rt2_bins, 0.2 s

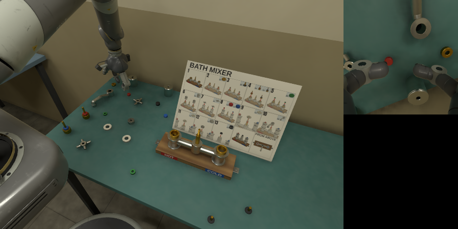R 660 257 66, 2 6 -100, 39 92 6, 36, tips 0 -30 158, 30 125 157, 0 29 161, -30 123 158. Camera 72 -367 661, 62 34 -70, 49 -87 1

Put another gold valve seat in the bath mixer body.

0 142 161 121 129 129 134 195 128 128 128 128 128 128 128 128 128 128 128 128
